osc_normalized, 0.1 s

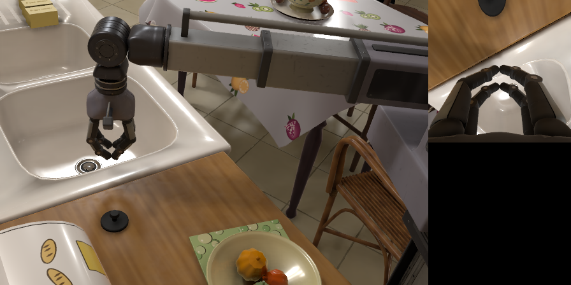R 147 769 956, 0 0 -100, 0 100 0, 0, tips 18 -8 146, 18 7 146, -18 7 146, -18 -8 146. Camera -677 729 1637, 77 -16 -62, -11 -99 12

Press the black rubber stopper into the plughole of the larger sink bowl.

[0.000, 0.000, 0.000, 0.000, 0.000, 0.000, 1.00, 0.000, 0.000, 0.000, 0.000, -0.009, -0.004, 0.000, -0.010, -0.004, 0.000, 0.008, -0.003]
